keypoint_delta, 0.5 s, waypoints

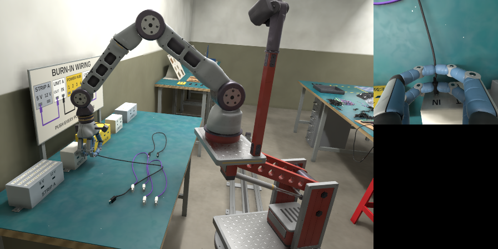R -363 532 1029, 11 99 -1, -19 1 -98, 0, tips 18 -6 132, 18 6 133, -18 9 129, -18 -11 130. Base. Camera 570, 2 34 94, 100 -6 0

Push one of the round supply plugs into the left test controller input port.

R499498501499499499500499499t500520483i500470473m500476482r500526481 B500500500
